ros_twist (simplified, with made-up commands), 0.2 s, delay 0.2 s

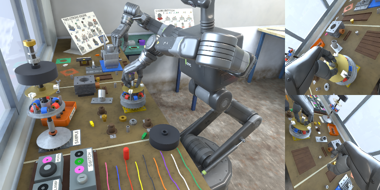R 394 -282 205, 0 0 -100, 91 42 0, 11, tips 15 28 124, 15 65 125, 6 43 74, -10 40 66, -21 39 59. L 439 -26 120, 0 0 -100, -80 60 0, 18, tips 15 -30 124, 24 -62 126, 6 -63 125, -10 -42 56, -22 -41 51. Base. Camera 779 758 555, -39 -78 -50, -90 44 1

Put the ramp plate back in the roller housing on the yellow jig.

right_twist: {linear: {x: 0.000, y: 0.000, z: 0.000}, angular: {x: 0.00, y: 0.00, z: 0.00}}
right_gripper: {position: 0.011}
right_thumb: {thumb_x: 0.000, thumb_y: 0.000, thumb_z: 0.000}
right_index: {index_x: 0.000, index_y: 0.000, index_z: 0.000}
right_middle: {middle_x: 0.000, middle_y: 0.000, middle_z: 0.000}
right_ring: {ring_x: 0.000, ring_y: 0.000, ring_z: 0.000}
right_little: {little_x: 0.000, little_y: 0.000, little_z: 0.000}
left_twist: {linear: {x: 0.000, y: 0.000, z: -0.010}, angular: {x: -0.02, y: 0.00, z: 0.00}}
left_gripper: {position: 0.002}
left_thumb: {thumb_x: 0.000, thumb_y: 0.000, thumb_z: 0.000}
left_index: {index_x: 0.000, index_y: 0.000, index_z: 0.000}
left_middle: {middle_x: 0.000, middle_y: 0.000, middle_z: 0.000}
left_ring: {ring_x: 0.000, ring_y: 0.000, ring_z: 0.000}
left_little: {little_x: 0.000, little_y: 0.000, little_z: 0.000}
cmd_vel: {linear: {x: 0.000, y: 0.000}, angular: {z: 0.00}}
